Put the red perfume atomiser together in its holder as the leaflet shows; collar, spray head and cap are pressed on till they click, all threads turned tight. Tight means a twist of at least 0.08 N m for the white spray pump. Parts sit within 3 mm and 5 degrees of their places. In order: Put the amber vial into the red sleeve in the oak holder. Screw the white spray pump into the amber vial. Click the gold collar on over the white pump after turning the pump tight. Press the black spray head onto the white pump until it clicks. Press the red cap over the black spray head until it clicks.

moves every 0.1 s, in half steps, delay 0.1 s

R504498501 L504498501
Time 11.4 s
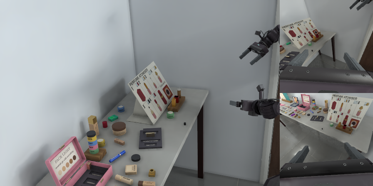C524 R643660691421558480475500597110e755667697 L609676586477532592596522517110e639579531

B501502499
B503506497
B505512495
B508518492
B511524490
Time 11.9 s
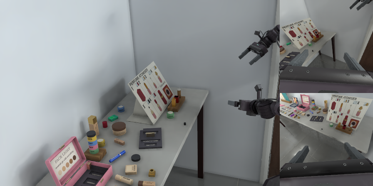C524 R642659690421558481477500597110e753667696 L606675586478532592596522515110e636580530

B513530487
R499500498 B515535485
B518539483
B520543481
B522547479
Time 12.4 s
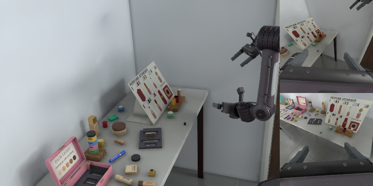C524 R627659685420558485482500598110e740667686 L586676583483532593597522510110e614580526

B523550478
B524553477
B526556476
L502498499 B527557475
B527558474
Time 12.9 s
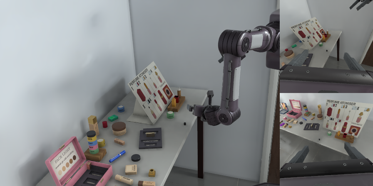C524 R604659679419558493491500600110e717667671 L554676581491532594597522502110e579580523

B527558474
B527558474
B527557475
B526556476
B525554476
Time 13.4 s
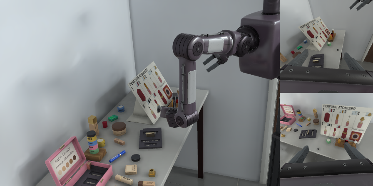C524 R578660676419558501501500600110e690667656 L519676583501532595597522492110e538579522

B523551477
B522548479
B520544481
B518540482
B516536484
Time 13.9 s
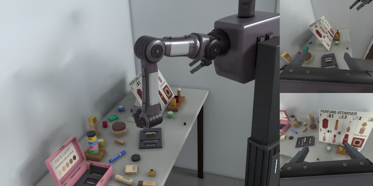C524 R558660675419558507508500600110e666667645 L492676587508532595596522485110e503579525

B514531487
B511525489
B509519491
B506514494
B503508497
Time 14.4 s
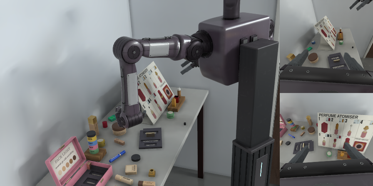C524 R545660675420558511513500599110e652667640 L474676591513532594595522480110e483579528

hold
hold
hold
hold
hold
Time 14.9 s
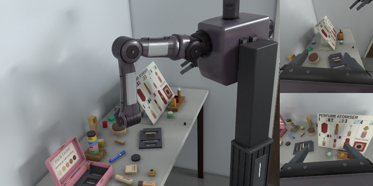C524 R545659675419558511514500599110e650667639 L474676591513532594595522479110e481579528

hold
hold
hold
hold
R504502499 L504502499
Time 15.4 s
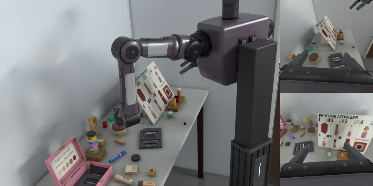C524 R544659675419558511514500599110e650667640 L473676591513532594595522479110e480579528

R502514499e498514501 L502514500e500516500
R502530499e497532503 L502530500e500532500
R502542500e498542500 L502540500e500544500
R502544500e501542496 L502542499e500546500
R502540499e498540500 L502538499e500542500
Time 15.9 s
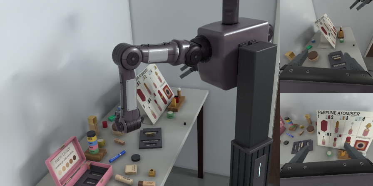C524 R544667675419558511514500599110e650673639 L473683591513532594595522479110e480586528

R504526499e494534509 L504526499e502530500
R504508499e494518509
hold
hold
hold
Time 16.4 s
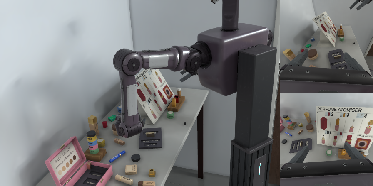C524 R544672675419558511514500599110e650680640 L473688591513532594595522479110e481592528

hold
R499514512498504493460e504494526
R495530528497508487460e508486551
R494546542495510480460e505478571
R493558552494512476500e496472583
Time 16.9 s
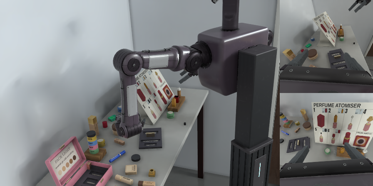C524 R543676679424564513517501598110e651678645 L474688591513532594595522479110e480592528

R492562556492514473500e487466585
R492564556492516473460e476464579
R492566556494516474460e463474557
R490568555494514474472e450482537
R488568550494512476500e447486524
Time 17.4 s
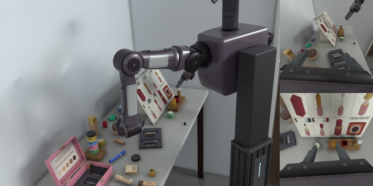C524 R540695694445582517531501595050e646670665 L473688591513532594595522479110e480592528

R489568543495512478500e453488517
R491558529497508487500e473494508
R494540515e489498501
R499520504500500500500
hold
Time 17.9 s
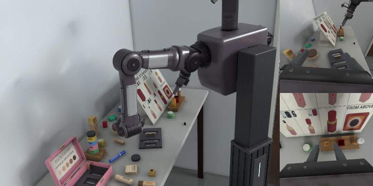C524 R537709703457589517538500593044e637668669 L473688591513532594595522479110e480592528

R502498499500500500500 L502498499
hold
hold
R502498499
hold
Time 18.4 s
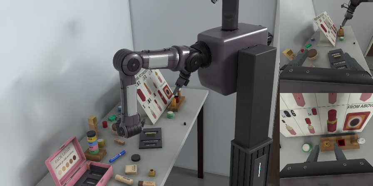C524 R537710703458589517538500592044e637668669 L473688591513532594595522479110e480592528

R505496497
R505496497
hold
hold
R498514501500500500490
R493532504
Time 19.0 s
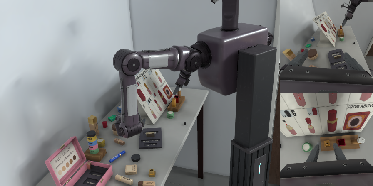C524 R537710703458589517538500592044e637668669 L473688591513532594595522479110e480592528

R490540506
R491540504
R491538504
R493534504
R497518503
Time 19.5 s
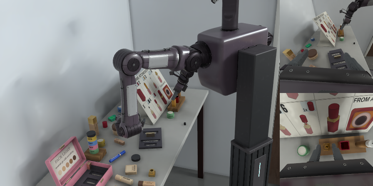C524 R534721704458589517538500593034e637668669 L473688591513532594595522479110e480592528

R500504500
hold
R502498499500500500466
hold
hold
hold
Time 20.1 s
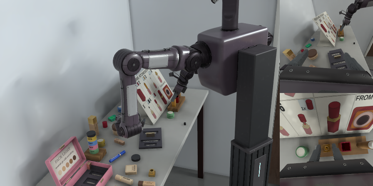C524 R533723705458589517538500593028e637668669 L473688591513532594595522479110e480592528

hold
hold
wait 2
R504476499
R504452499
R504436501e483498502
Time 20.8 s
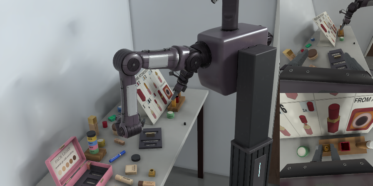C524 R533719705458589517538500593022e637668669 L473688591513532594595522479110e480592528

R503434503e477498502
R507446512e480492507
R513464524500500500500e487488511
R518482537
R522494551
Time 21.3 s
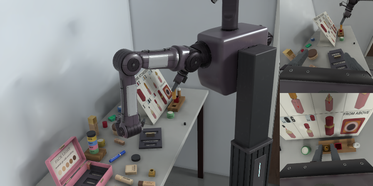C524 R535706708458589517538500593022e633666671 L473688591513532594595522479110e480592528

R524500551
R522502545
R513500524
hold
hold
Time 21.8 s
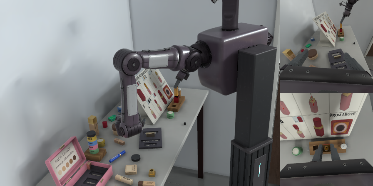C524 R539706719458589517538500593022e635663675 L473688591513532594595522479110e480592528

R502498499
hold
hold
R504500501
hold
hold
